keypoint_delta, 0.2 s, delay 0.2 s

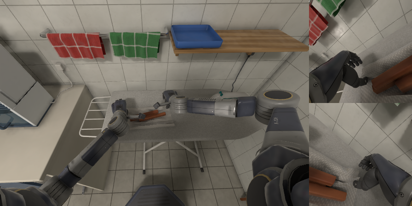R 72 589 497, -5 97 25, -17 -26 95, 50, tips 15 14 125, 21 80 125, 4 79 125, -13 80 122, -28 82 109. L -176 586 434, -10 91 39, 22 41 -89, 50, tips 15 -14 125, 21 -79 125, 4 -79 125, -13 -80 121, -28 -82 109. Base. Camera 1494, 0 77 64, 100 0 0

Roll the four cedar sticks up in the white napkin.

R501500496495494524498508472t500514500i500485500m500486500r500485500l500485500 L501502495496490524510511478t500486500i500514500m500515500r500514500l500515500 B500500500
